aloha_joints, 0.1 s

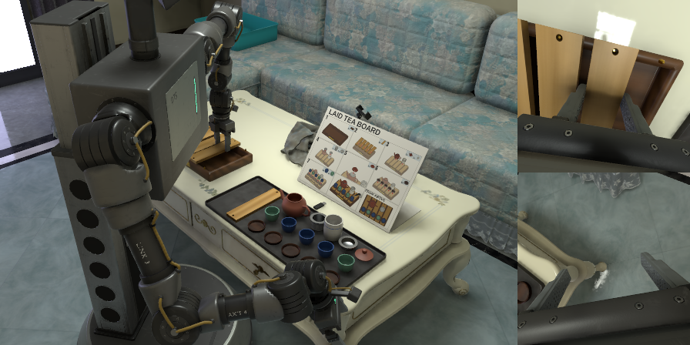R joints 19 16 -17 95 -60 -67 74, 559 -189 547, 47 14 -87, 13 -99 -9, 110. L joints 2 94 -102 95 10 -1 -38, 24 666 511, 0 0 -100, 80 -60 0, 53. Torso joints 546. Base. Camera 522 -1008 1505, -17 82 -54, 98 21 0
[0.041, 1.640, -1.781, 1.657, 0.166, -0.018, -0.656, 0.48, 0.330, 0.275, -0.292, 1.658, -1.048, -1.169, 1.297, 1.00, 0.546, 0.000, 0.000, 0.000]

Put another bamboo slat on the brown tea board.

[0.039, 1.623, -1.782, 1.639, 0.171, -0.013, -0.651, 0.41, 0.330, 0.275, -0.292, 1.658, -1.047, -1.169, 1.296, 1.00, 0.546, 0.000, 0.000, 0.000]
